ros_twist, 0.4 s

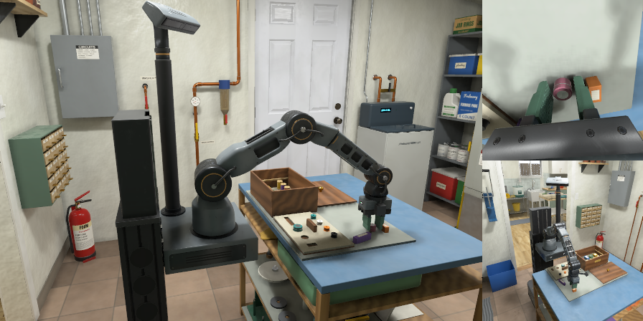R 619 -64 32, 0 0 -100, 99 -16 0, 33. Base. Camera -107 -965 561, 25 93 -26, 96 -26 -1

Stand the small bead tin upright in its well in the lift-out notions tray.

twist: {linear: {x: 0.000, y: 0.000, z: 0.000}, angular: {x: 0.00, y: 0.00, z: 0.00}}
gripper: {position: 0.001}
cmd_vel: {linear: {x: 0.000, y: 0.000}, angular: {z: 0.000}}
